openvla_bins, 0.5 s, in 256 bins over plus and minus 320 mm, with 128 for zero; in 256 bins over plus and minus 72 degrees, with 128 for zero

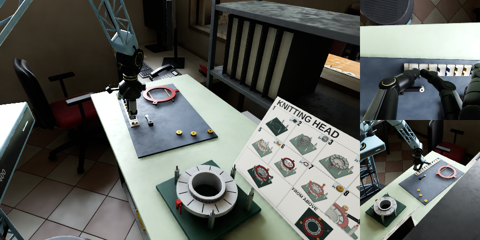R -229 -31 1047, -12 79 60, -37 -60 71, 0, tips 0 -12 176, 30 124 158, 0 9 178, -30 124 158. Base. Camera 632, 0 -82 -57

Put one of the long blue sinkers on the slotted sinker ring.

150 128 97 129 154 146 0 128 130 127 128 123 132 128 125 126 128 123 131 128 128 128
